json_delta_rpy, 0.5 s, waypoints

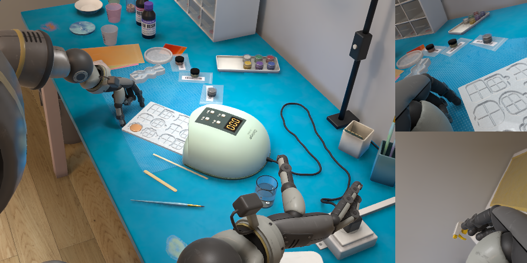R 532 -77 340, 51 85 12, 85 -48 -24, 81, tips 13 -10 103, 18 89 104, 3 90 105, -11 90 102, -24 88 86. L 397 513 12, 28 -25 -93, -67 -75 0, 50, tips 11 4 104, 13 -79 105, 5 -36 62, -9 -34 56, -18 -33 50. Camera 222 -511 824, 24 73 -64, 96 -27 6

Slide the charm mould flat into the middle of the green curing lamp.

{"right": {"position": {"x": 0.1, "y": -0.2, "z": 0.0}}, "left": {"position": {"x": 7.5, "y": -12.7, "z": 0.4}, "rotation": {"roll": 0.3, "pitch": 0.0, "yaw": 1.4}, "grip": 0.56, "thumb": {"thumb_x": 2.1, "thumb_y": -3.7, "thumb_z": 0.8}, "index": {"index_x": -0.1, "index_y": -0.7, "index_z": 0.2}, "middle": {"middle_x": 0.0, "middle_y": -0.2, "middle_z": 0.8}, "ring": {"ring_x": -0.1, "ring_y": 0.0, "ring_z": 0.2}, "little": {"little_x": 0.5, "little_y": 0.5, "little_z": 0.6}}}
